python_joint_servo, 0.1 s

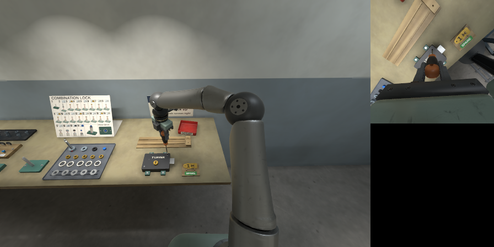R joints 7 46 58 87 -41 70 -81, 539 270 208, 1 -1 -100, -67 -75 0, 31. Torso joints 529. Camera 16 151 750, 76 1 -65, 1 -100 0
arm.servo_j([0.129, 0.801, 1.011, 1.525, -0.723, 1.220, -1.409])
arm.gripper.move(0.031)
torso.move(0.529)

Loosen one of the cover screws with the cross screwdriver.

arm.servo_j([0.186, 0.865, 1.120, 1.542, -0.823, 1.251, -1.846])
arm.gripper.move(0.023)
